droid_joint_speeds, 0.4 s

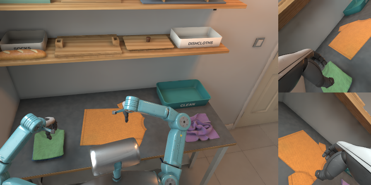R joints 149 28 -77 100 91 -107 76, 530 -106 1069, 0 0 -100, 99 -11 0, 49, tips 15 15 124, 21 79 126, 4 79 125. L joints 145 68 -79 110 99 -92 31, 520 302 1021, 0 0 -100, -97 26 0, 48, tips 15 -15 124, 21 -79 126, 4 -79 125. Torso joints 79. Base. Camera -281 69 1950, 73 -22 -64, -23 -97 7

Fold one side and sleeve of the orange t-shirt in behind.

[-0.05, 0.23, -0.16, 0.52, 0.02, 0.08, 0.47, 0.60, 0.000, 0.006, 0.000, 0.000, -0.008, -0.001, 0.000, -0.005, -0.001, -0.20, -0.31, -0.13, -0.22, 0.05, 0.40, -0.39, 0.60, 0.000, -0.006, 0.000, 0.000, 0.008, -0.001, 0.000, 0.005, -0.001, 0.002, 0.000, 0.000, 0.000]
